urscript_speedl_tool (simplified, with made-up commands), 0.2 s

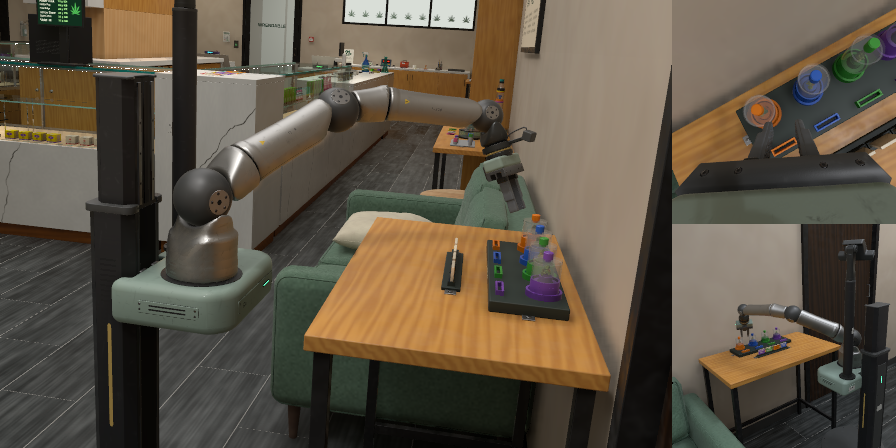R 445 353 1647, 36 89 -26, -59 0 -81, 31. Base. Camera 488, 1 25 97, 100 -6 0

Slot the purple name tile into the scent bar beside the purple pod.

speedl(in_tool([-0.059, 0.066, -0.012, -0.29, -0.24, 0.63]), a=5)
rq_move(183)
set_base([0.000, 0.000, 0.00])
